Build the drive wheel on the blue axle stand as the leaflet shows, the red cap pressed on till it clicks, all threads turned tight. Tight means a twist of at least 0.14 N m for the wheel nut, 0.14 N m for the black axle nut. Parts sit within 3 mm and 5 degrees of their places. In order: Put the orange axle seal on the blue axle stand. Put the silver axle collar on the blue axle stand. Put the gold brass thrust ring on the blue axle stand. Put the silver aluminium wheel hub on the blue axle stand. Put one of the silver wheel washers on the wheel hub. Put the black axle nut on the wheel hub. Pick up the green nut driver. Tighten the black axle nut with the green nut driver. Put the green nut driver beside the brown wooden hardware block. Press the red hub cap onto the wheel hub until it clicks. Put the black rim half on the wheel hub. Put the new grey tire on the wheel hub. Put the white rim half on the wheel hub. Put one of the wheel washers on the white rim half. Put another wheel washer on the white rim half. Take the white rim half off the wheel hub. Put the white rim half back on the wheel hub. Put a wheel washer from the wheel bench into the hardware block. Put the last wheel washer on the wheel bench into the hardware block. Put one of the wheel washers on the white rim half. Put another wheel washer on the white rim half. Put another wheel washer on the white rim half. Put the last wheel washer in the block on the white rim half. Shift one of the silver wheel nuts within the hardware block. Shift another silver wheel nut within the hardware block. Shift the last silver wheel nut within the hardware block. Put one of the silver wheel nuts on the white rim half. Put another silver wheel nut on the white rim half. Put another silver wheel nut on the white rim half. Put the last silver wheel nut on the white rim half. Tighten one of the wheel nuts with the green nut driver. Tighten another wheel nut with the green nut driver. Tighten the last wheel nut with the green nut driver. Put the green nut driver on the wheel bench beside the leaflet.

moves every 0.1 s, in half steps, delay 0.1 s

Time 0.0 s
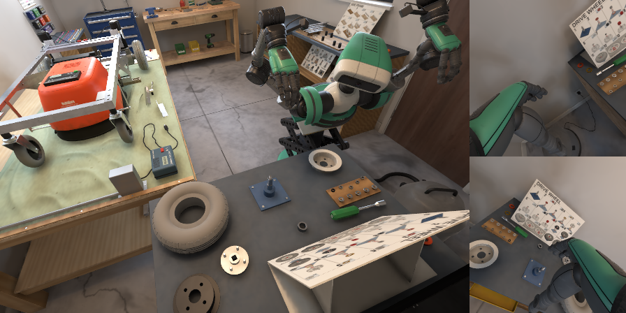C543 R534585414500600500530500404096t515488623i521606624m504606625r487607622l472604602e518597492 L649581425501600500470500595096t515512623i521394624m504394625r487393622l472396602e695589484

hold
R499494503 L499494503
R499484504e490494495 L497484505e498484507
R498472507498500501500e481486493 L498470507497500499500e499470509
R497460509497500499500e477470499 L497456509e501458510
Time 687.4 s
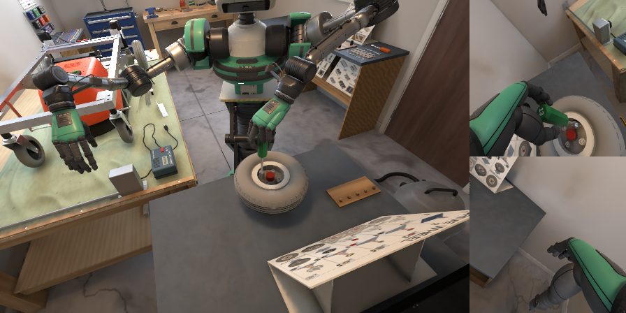C543 R387599367500600500539500408095t515492624i521602626m504602625r488603622l473600604e393586461 L513606380500600501580500560039t515480625i523427626m507427625r490460566l478461559e596529441

L502500502500430500500e424436527
L502502502500428500500e446468509
L500502500502414500500e460494488
L498500498500402500500e468514468
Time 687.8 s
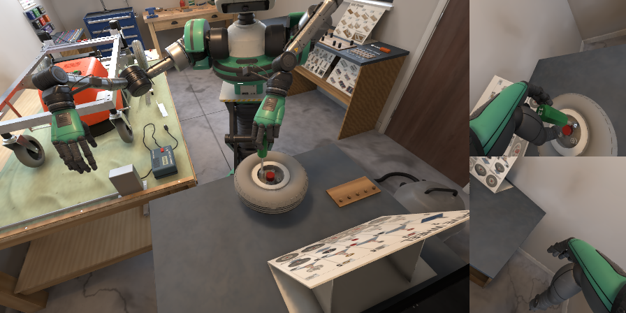C543 R387599367500600500539500408095t515492624i521602626m504602625r488603622l473600604e393586461 L513606380500600500539500592039t515480625i523427626m507427625r490460566l478461560e581514447

L498500498500394500500e471538448
L498498500500390502500e469554436
L498500502502390502500e449548443
L500502502502390500500e439552445
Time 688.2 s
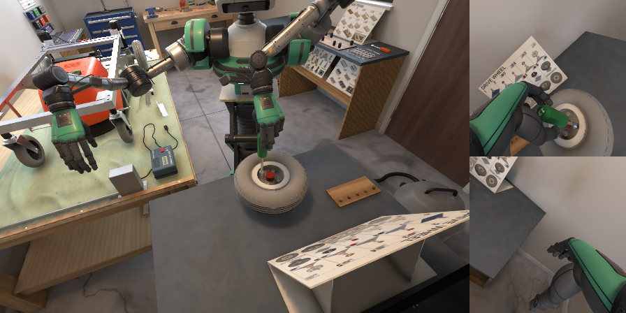C543 R387599367500600500539500408095t515492624i521602626m504602625r488603622l473600604e393586461 L513605380499600500468500595039t515480625i523427626m507427625r490460566l478461560e575520439

L498502502502390500500
L500502504502390500500
L500502504504390502500
L498502502504392502500
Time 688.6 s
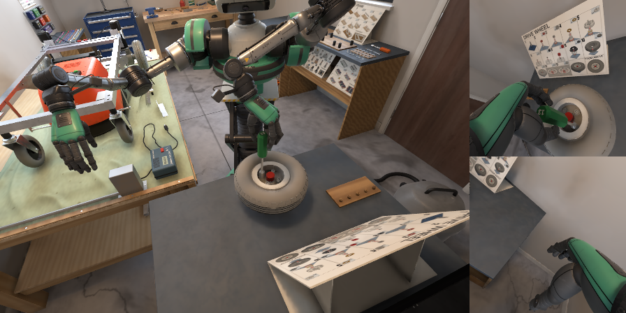C543 R387599367500600500539500408095t515492624i521602626m504602625r488603622l473600604e393586461 L514605380500600499411500545039t515480625i523427626m507427625r490460566l478461560e561529430

L500502500502392502500
L500500502502402500500
L500500502502440500500
L500500500500478500500
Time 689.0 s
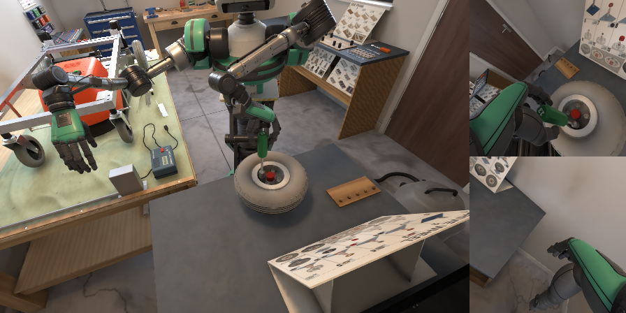C543 R387599366500600500539500408095t515492624i521602626m504602625r488603622l473600604e393586461 L513605380500600500404500471039t515480625i523427626m507427625r490460566l478461560e550539426

hold
hold
Lt500496500i500505500m500503500
Lt500494500i500506500m500505500
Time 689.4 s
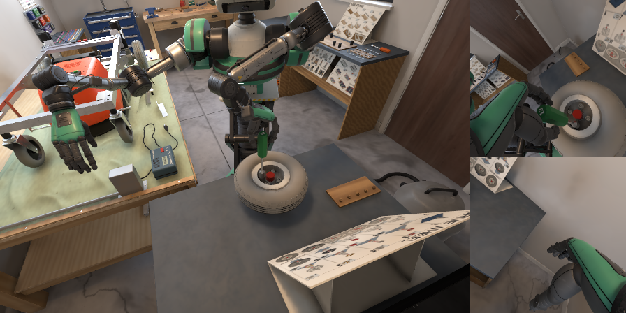C543 R387599367500600500539500408095t515492624i521602626m504602625r488603622l473600604e393586461 L513605380500600500408500462039t515480625i523427626m507427625r490460566l478461560e549541425

Lt500494500i500507500m500505500
Lt500495500i500507500m500505500
Lt500495500i500502500m500505500
Lt500500499i500501499m500505500
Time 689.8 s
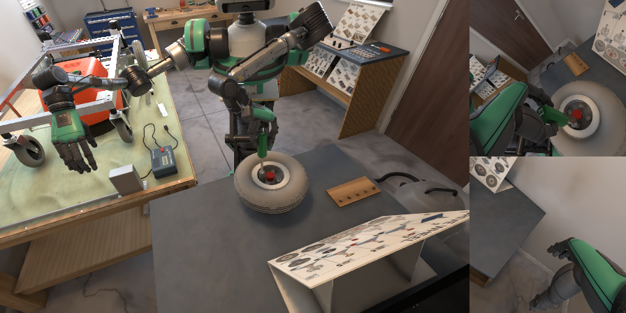C543 R387599366500600500539500408095t515492624i521602626m504602625r488603622l473600604e393586461 L513605380500600500408500462027t515475625i524433626m507432625r490460566l478461560e549541425

Lt500497499i500504499m500501500
Lt501491498i500507499m499502499r500500499l501500499
Lt501485497i499508498m499504498r500500497l501500497
Lt501484497i499508498m500505498
L500500502500502500500t501486497i498509498r500500497l501500497
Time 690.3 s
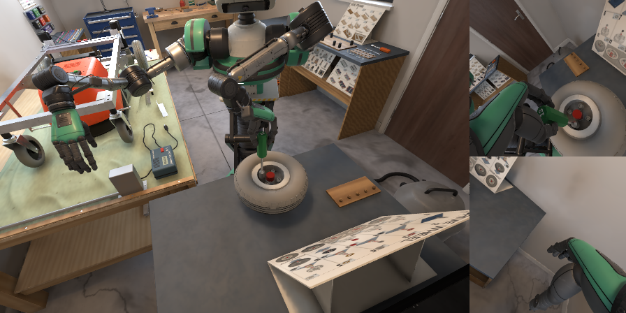C543 R387599367500600500539500408095t515492624i521602626m504602625r488603622l473600604e393586461 L513605380500600500408500462025t515474625i524435626m506435625r490460565l479461558e549541425

L500500502500506500500r500500497
L500500500500520500500i498510497m500505498r500500497l501500498e502484508
L502500500500558500500t502486496r500500497l500500498
L500498500500596500500
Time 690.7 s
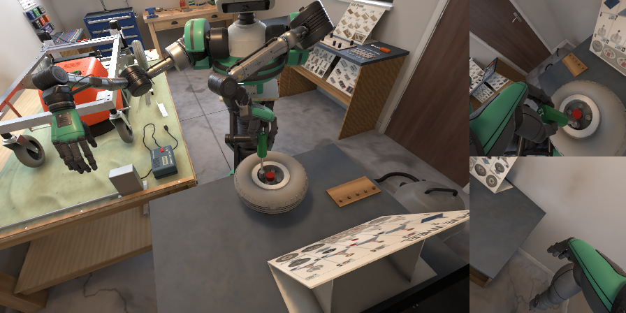C543 R387599367500600500539500408095t515492624i521602626m504602625r488603622l473600604e393586461 L513605380500600500405500468024t514474625i524434626m506435625r490460561l479461555e550540426

L500498502498614500500t502484496m500505498r500499497l500500498e554452521
L500498502498616500500l500499498e574468517
L502498502498614498500
L502498500500614500500r499499498l500499499
